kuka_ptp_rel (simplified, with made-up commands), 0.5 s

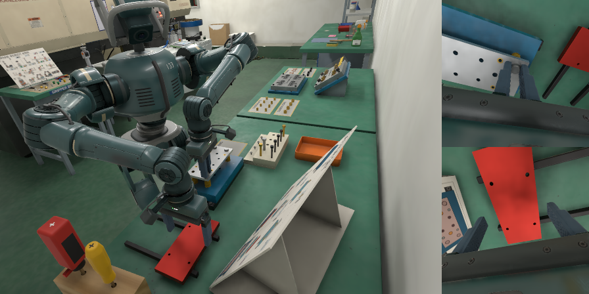R joints 99 32 -113 72 -76 76 -76, 564 -216 65, -1 0 -100, -92 -38 0, 100. L joints 109 0 -114 82 -66 71 101, 441 -59 105, -1 0 -100, 47 -88 0, 15. Torso joints 354. Base. Camera 963 -400 565, -67 53 -52, 65 75 -9

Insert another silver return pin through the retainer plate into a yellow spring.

L: PTP_REL {A1 -0.06, A2 -0.02, A3 -0.07, A4 0.03, A5 -0.06, A6 -0.11, A7 0.08}
L: GRIP(29.6)
